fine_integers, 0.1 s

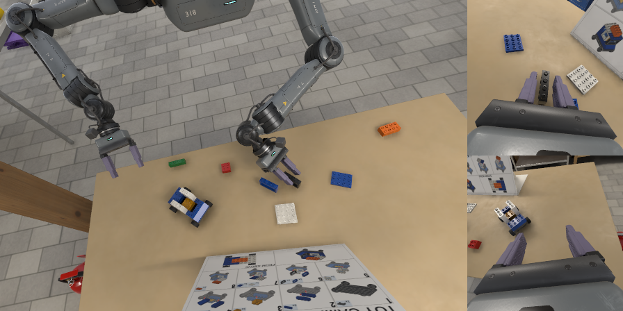R 495 -393 140, 80 17 -57, 21 -98 0, 80. L 612 133 47, 62 53 -57, 65 -76 0, 34. Camera 899 2 785, -49 -5 -87, 17 97 -15
49547,-39343,13957,-26924,-2825,-14053,8029,61183,13268,4661,-23758,-8769,-12321,3360

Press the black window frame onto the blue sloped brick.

49544,-39348,13959,-26924,-2824,-14053,8029,61179,13268,4675,-23760,-8775,-12318,0
